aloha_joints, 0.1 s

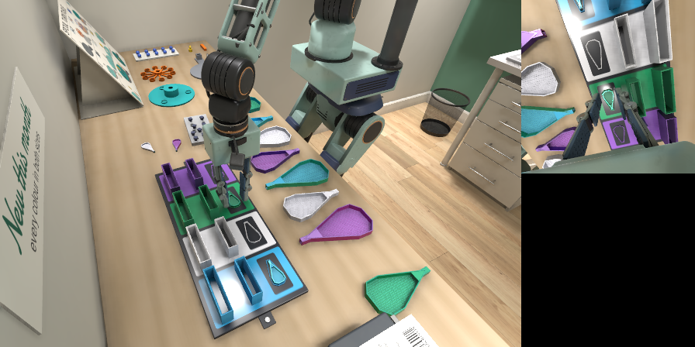R joints -33 45 0 91 0 43 -55, 485 301 42, 0 0 -100, 100 -2 0, 34. Torso joints 352. Base. Camera 658 733 543, -35 -64 -68, -89 46 3
[-0.578, 0.793, 0.006, 1.596, -0.002, 0.751, -0.965, 0.25, 0.352, 0.000, 0.000, 0.000]

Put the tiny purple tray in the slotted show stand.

[-0.547, 0.737, 0.008, 1.621, -0.003, 0.785, -0.986, 0.25, 0.352, 0.000, 0.000, 0.000]
